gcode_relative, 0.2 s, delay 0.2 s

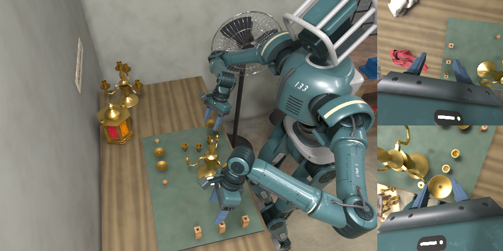R 384 -104 179, 33 17 -93, 43 -90 -2, 52. L 498 335 273, 31 8 -95, -11 -99 -11, 66. Base. Camera 652 745 1081, -14 -69 -72, -97 23 -3

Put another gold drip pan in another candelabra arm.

T1 G91 G1 X-0.6 Y0.4 Z0.3 A0.0 B0.0 C0.0 S48.3
